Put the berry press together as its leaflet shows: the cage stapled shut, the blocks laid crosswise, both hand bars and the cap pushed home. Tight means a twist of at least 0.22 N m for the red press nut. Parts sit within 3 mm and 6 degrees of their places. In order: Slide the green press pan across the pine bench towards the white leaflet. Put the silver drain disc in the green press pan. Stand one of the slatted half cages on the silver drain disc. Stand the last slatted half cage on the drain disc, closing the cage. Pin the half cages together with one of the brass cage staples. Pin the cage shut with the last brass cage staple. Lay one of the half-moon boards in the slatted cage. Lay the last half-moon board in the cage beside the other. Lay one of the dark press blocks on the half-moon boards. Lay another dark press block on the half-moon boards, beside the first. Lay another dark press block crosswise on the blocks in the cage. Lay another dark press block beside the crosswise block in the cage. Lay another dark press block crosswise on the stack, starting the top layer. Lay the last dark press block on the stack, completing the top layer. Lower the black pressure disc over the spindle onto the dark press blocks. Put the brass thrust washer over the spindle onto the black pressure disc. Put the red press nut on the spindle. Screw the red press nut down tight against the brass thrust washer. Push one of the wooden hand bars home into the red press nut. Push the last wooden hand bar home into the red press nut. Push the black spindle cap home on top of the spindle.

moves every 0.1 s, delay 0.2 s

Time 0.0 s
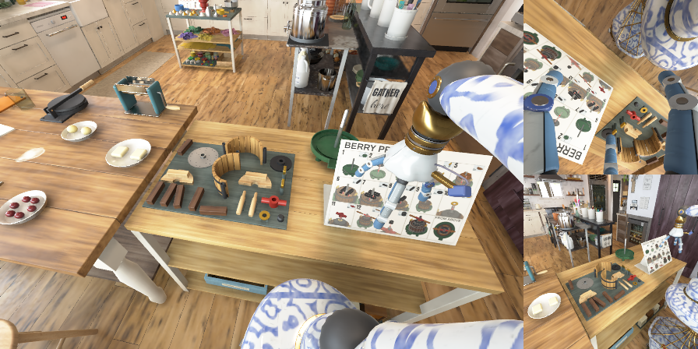C548 R573603320500600500400500503142t500418647i571541647m429541647e555536241

hold
R500498500
R500492500e500492500
R500484500e500483500
R500478500e500479500
R500475500e500480500
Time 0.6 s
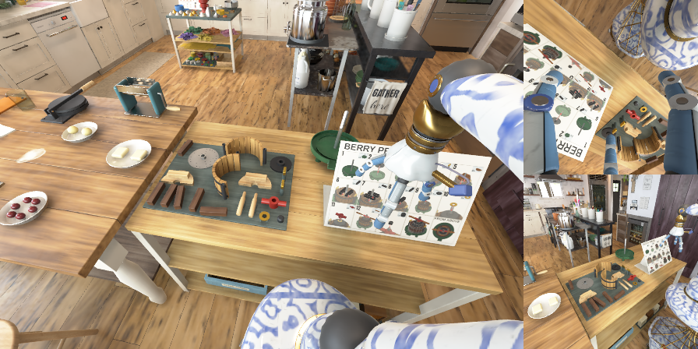C548 R573603320500600500400500503142t500418647i571541647m429541647e555537241

R500477500e500480500
R500479500e500480500
R500479500e500480500
R500480500e500480500
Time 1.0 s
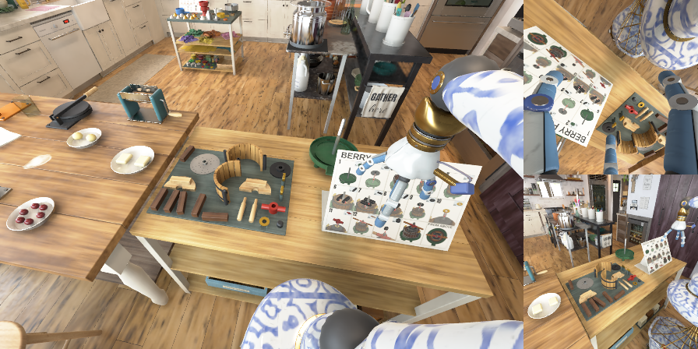C548 R573601320500600499400500503142t500418647i571541647m429541647e555537241

R500481500e500480500
R500481500e500480500
R500485500e500480501
R500492500e500486501
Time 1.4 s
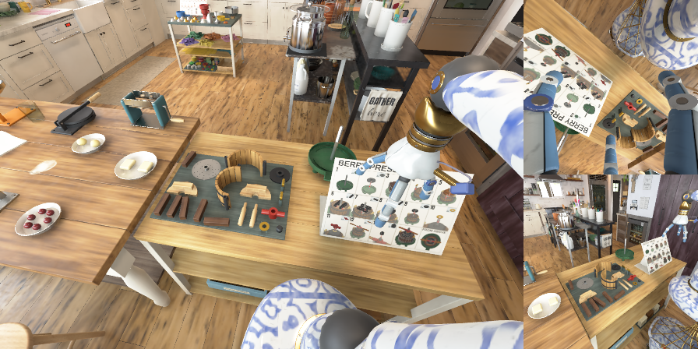C548 R573601320500600499400500503142t500418647i571541647m429541647e555537241

hold
R500500500
hold
hold
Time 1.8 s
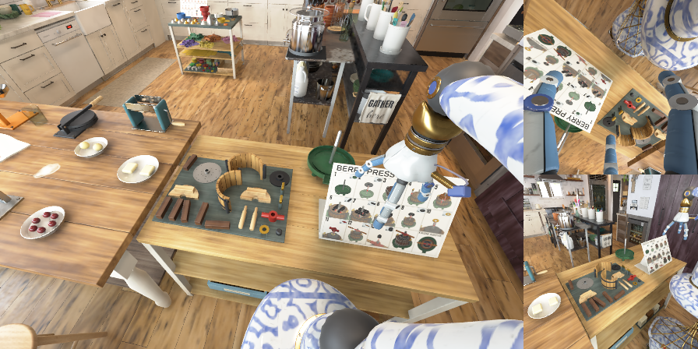C548 R573603320500600499400500503142t500418647i571541647m429541647e555535241

hold
B503505497
B508516490
B515529482
B521539475
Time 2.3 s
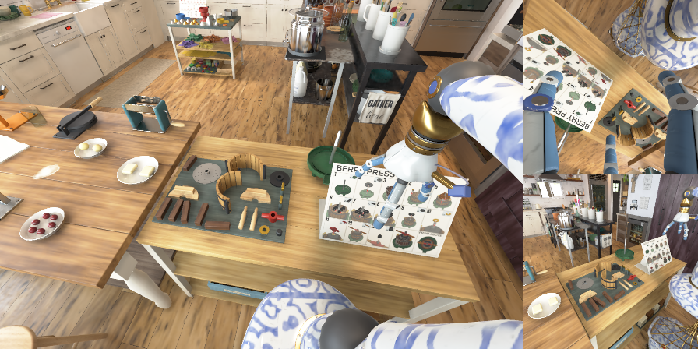C547 R573603320500600500400500503142t500418647i571541647m429541647e555536241

B524545471
B525547471
B524544473
B520536477
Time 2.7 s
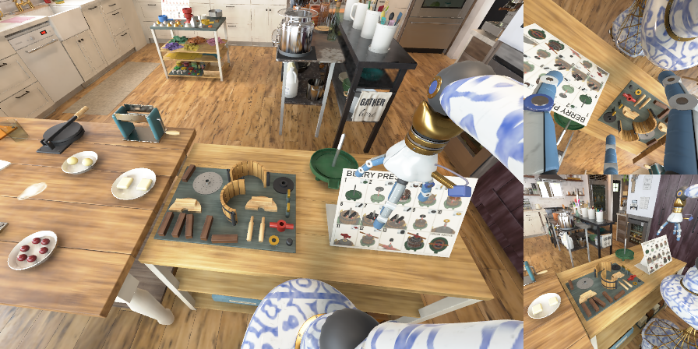C548 R573603320500600500400500503142t500418647i571541647m429541647e558536240

B513525484
B506512492
hold
hold
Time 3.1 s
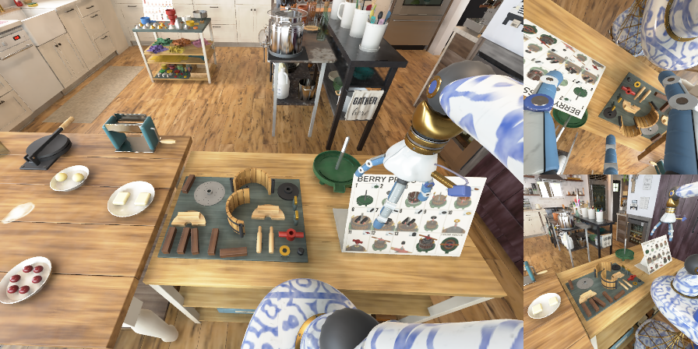C548 R573603320500600499400500503142t500418647i571541647m429541647e556535241

hold
hold
hold
hold
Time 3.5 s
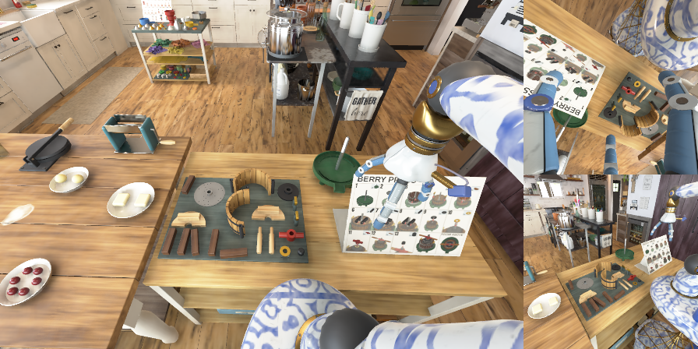C548 R573603320500600499400500503142t500418647i571541647m429541647e555536241

hold
hold
R499498503500502499500
R495494513501507497500
R489491526502513495500e480495521
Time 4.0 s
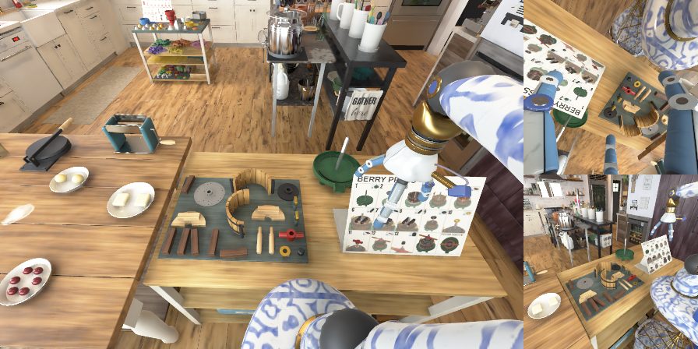C548 R573603320500600500400500503142t500418647i571541647m429541647e555536242

R482492540503519493500e471494534
R475498552504524494500e471496546
R470508559504527497500
R468520561503527500500e483507559
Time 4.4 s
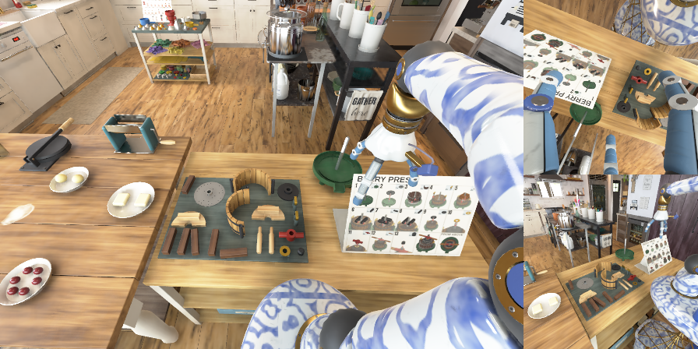C548 R567600334509600501404508527142t500418647i571541647m429541647e547534251

R468529559502526504500e492512558
R472533551502524507500e501514551
R478529539502520508500e506514539
R484521525501514507500e507511526
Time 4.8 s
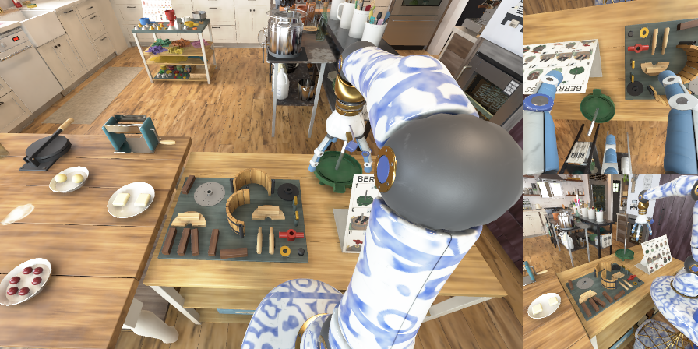C548 R553609360508600500423507563142t500418647i571541647m429541647e539536277

R492511512501507504500e505505512
R497503504
R499500500501500501500
hold
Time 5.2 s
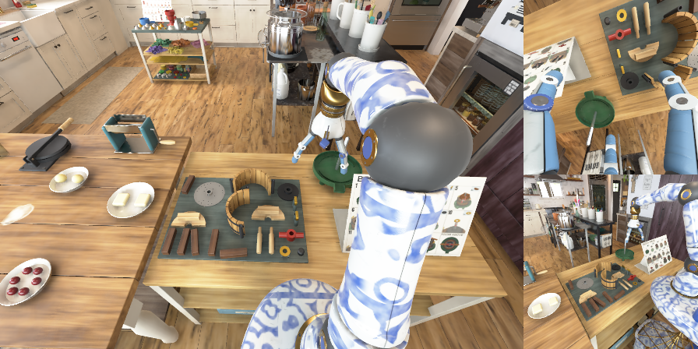C548 R547617370501600499435501576142t500418647i571541647m429541647e541541290

hold
Rt500488494
Rt500476485
Rt500475483
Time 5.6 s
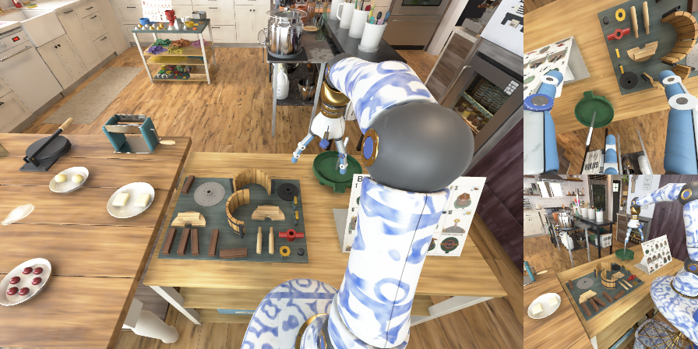C548 R547617370500600500435500576142t500418646i571541647m429541647e542541290

Rt500482486
hold
hold
hold
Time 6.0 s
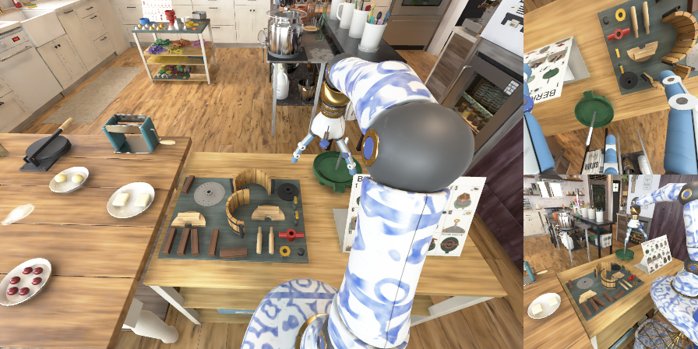C548 R547617370500600500435500576142t500390628i571541647m429541647e542541290

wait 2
R498510502
R495523503
R492538505500501500500
R489549507
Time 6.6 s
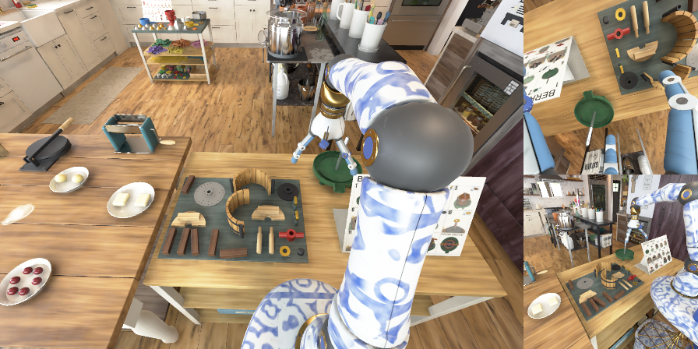C548 R547619370500600500435500576142t500388626i571541647m429541647e541541291

R488554508
R490554507
R500553505
R511553503
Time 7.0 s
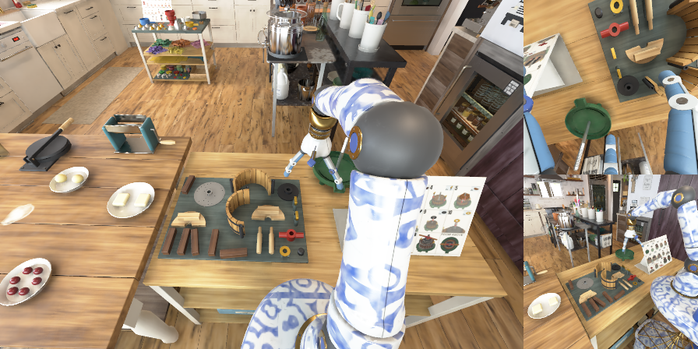C548 R543639373500600499435501576142t500388626i571541647m429541647e540546298

R517553502
R518552502
R515543502
R512532501
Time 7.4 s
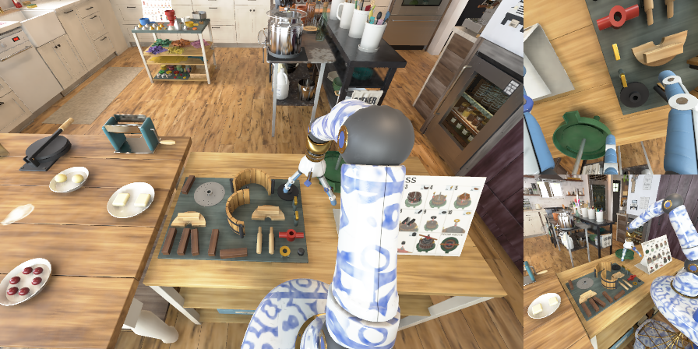C548 R546663375500600499435501576142t500388626i571541647m429541647e542553309

R508521500
R505514500
R503508500
R502504501
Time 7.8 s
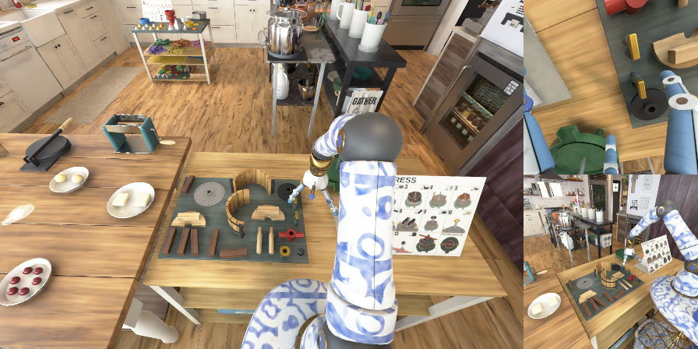C548 R551678375500600500435500576142t500388626i571541647m429541647e545560316

hold
hold
hold
R504499499
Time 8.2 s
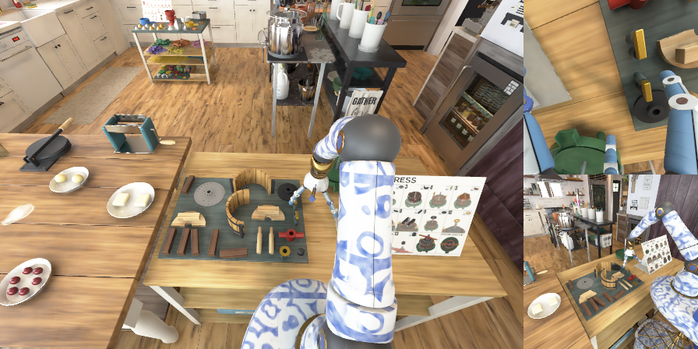C548 R552681375500600500435500576142t500388626i571541647m429541647e546562317

R509499498500501500500
R516500497
R520500496
R520499494
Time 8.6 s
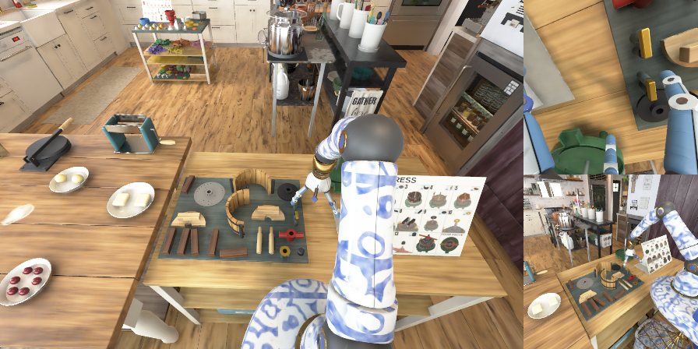C548 R554681375500600500436500577142t500388626i571541647m429541647e547561317

R518499493500501500500
R512499491
R506499488
R502499487
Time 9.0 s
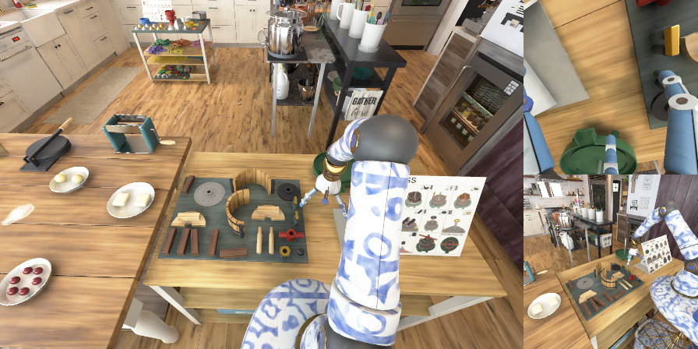C548 R563681372500600500437500577142t500388626i571541647m429541647e551561315

R501500486
R501500486
R501500486
R501500486t500501500
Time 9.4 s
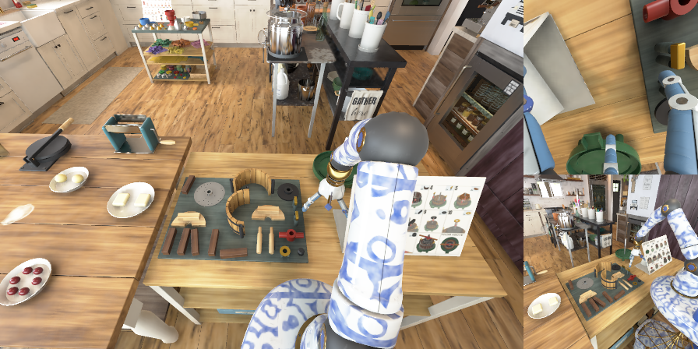C548 R564680366500600500437500577142t500388627i571541647m429541647e552558313

R501500486t500503500
R501500485
R502499485
R502499486t500498499
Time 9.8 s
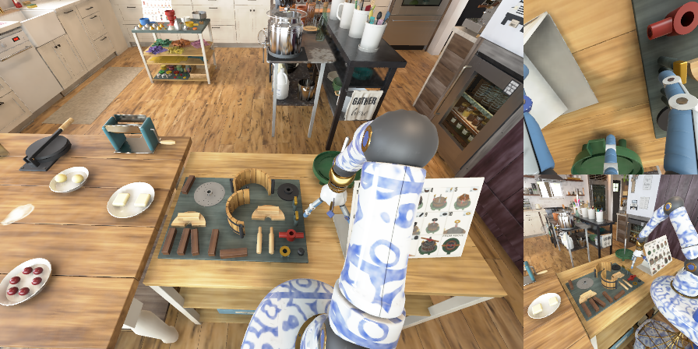C548 R564681360500600500436500577142t500391627i571541647m429541647e552555310

R501500487t500495498
R500500492
Rt500495497
hold
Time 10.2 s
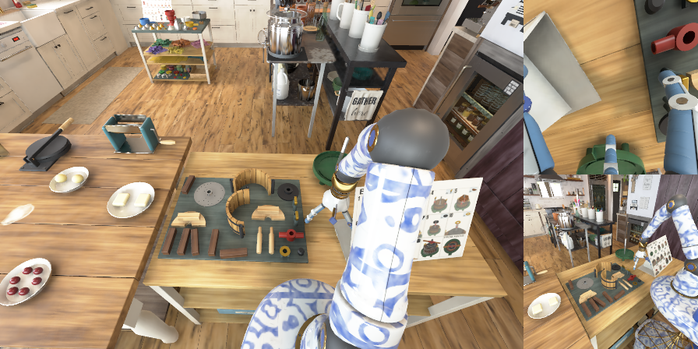C548 R564680354500600500437500577142t500388626i571541647m429541647e553553307

Rt500499499
Rt500502501
Rt500504502
R500499501t500522516i498499500m502499500
R498499505t500538521i493496500m507496500
R495498511t500537517i490494500m510494500
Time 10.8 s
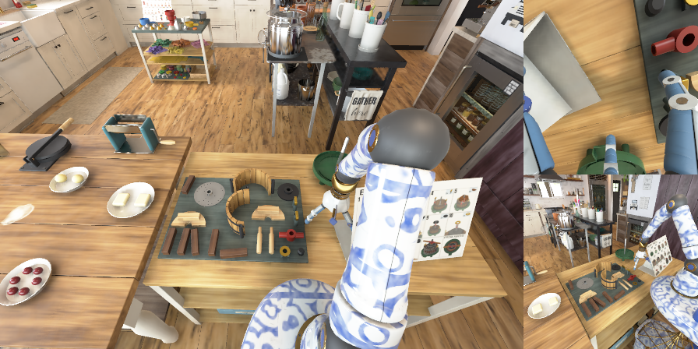C548 R564680354500600500437500577142t500389627i571541647m429541647e553553306

R491497519t500522507i491495500m509495500
R490497526500502500500t500509501i491495499m509495499
R497497531500509500500t500504500i497498500m503498500
R507497534500517500500t500503500i497498500m503498500
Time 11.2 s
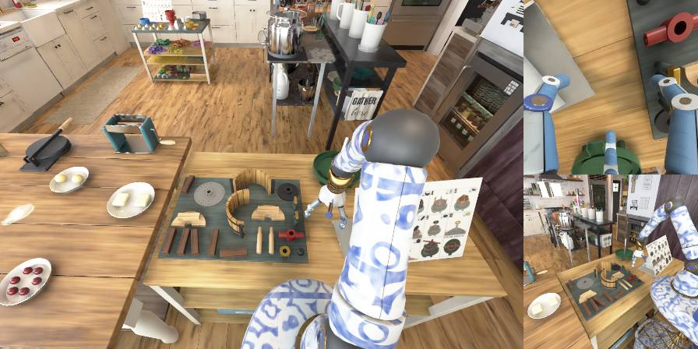C548 R562679360500600500437500578123t500429647i560534647m440534647e551554308

R516498536501524500500t500505500i497498500m503498500
R520499536501529500500t500505500i500500499m500500499
R522499536501530500500t500505501i488493501m512493501e498524520
R522499536501530500500t500499500i499499500m501499500
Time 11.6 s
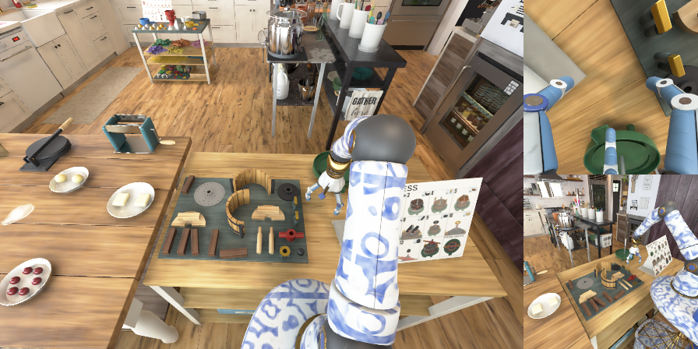C548 R566678375500600499462500593112t500435647i555531647m445531647e550561316

R522498536501530500500t500502500i495498501m505498501
R522498535501529500500t500502499i504502499m496502499
R518499528501524500500
R514500521501518499500
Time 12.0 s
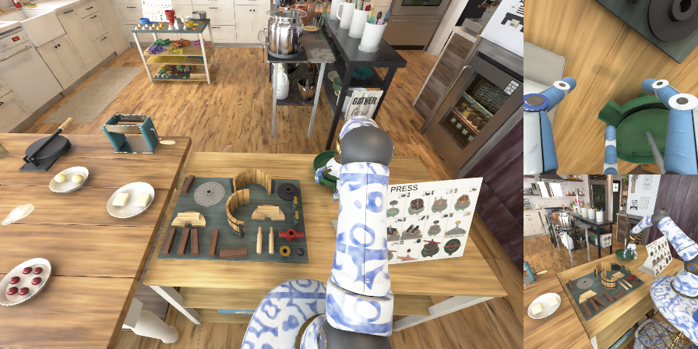C548 R576677391499600499508501600103t500437647i550529647m450529647e551573325

R510499515501513499500i501501500m499501500
R506500510501508500500
R504500505500504500500
R502500502500502500500
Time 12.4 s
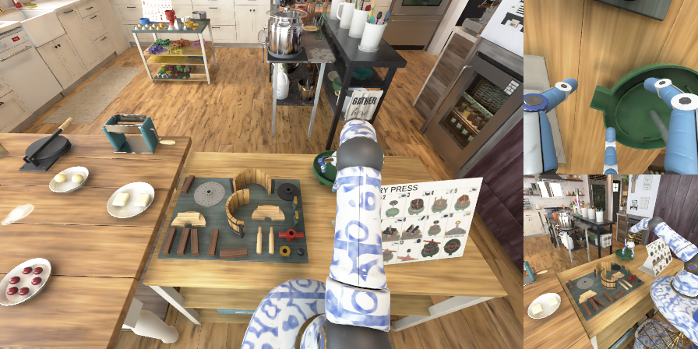C548 R581677400500600500534500594106t500439647i553531646m447531646e553583330

R501499501
hold
hold
hold
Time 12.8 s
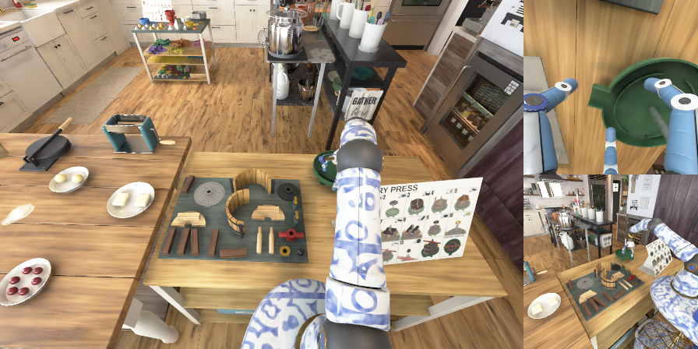C548 R582677401500600500536501593107t500439647i553531647m447531647e554585331

R499505499
R499511499
R499517498501501500500
R499520497
R498515497
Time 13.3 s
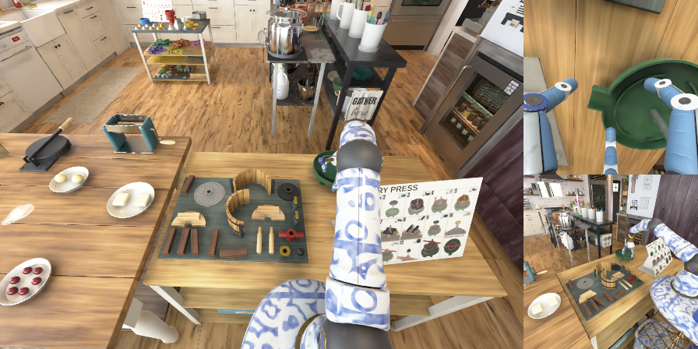C548 R582680401500600500536501593107t500439647i553531647m447531647e554586331

R497509495
R496504492
R495500490
R495500489
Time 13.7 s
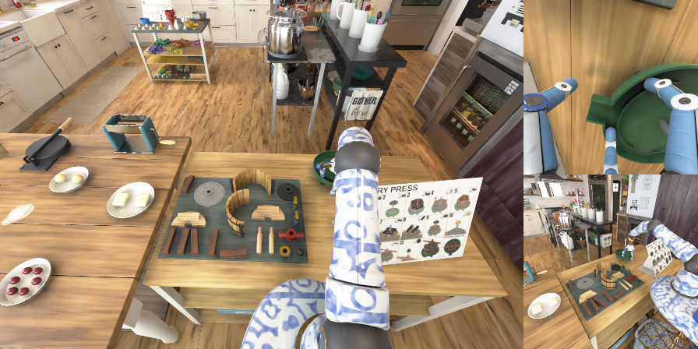C548 R581686399500600500537500593107t500439647i553531647m447531647e553587332

R494500487i501496500m499496500
R493500485499500500500i500495500m500495500
R493500485i500491501m500491501
R494499487i500487501m500486501
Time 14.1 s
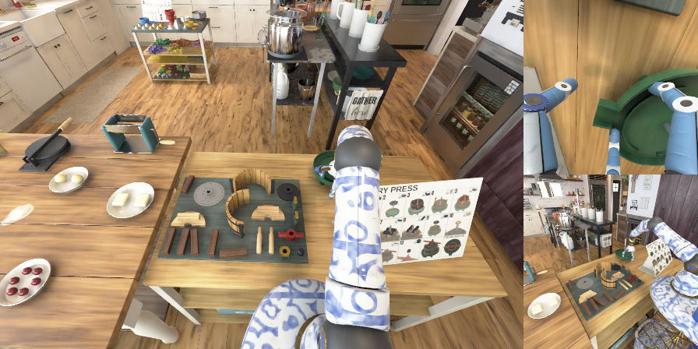C548 R579687396500600501537499593112t500439647i552540646m448540646e552583330

Ri501482502m499482502
Ri501479502m499479502
Ri501477502m498478502
Ri502476502m498477502
